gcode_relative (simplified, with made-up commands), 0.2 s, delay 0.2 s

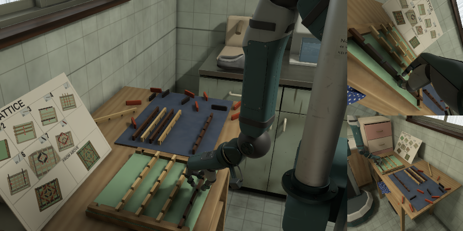R 164 438 45, 21 12 -97, 0 99 13, 6, tips 15 32 124, 15 63 125, 6 43 73. Base. Camera -595 197 662, 82 34 -45, 39 -92 1

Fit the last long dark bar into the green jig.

G91 G1 X0.8 Y10.4 Z18.7 A-0.6 B1.0 C-0.4 S5.7
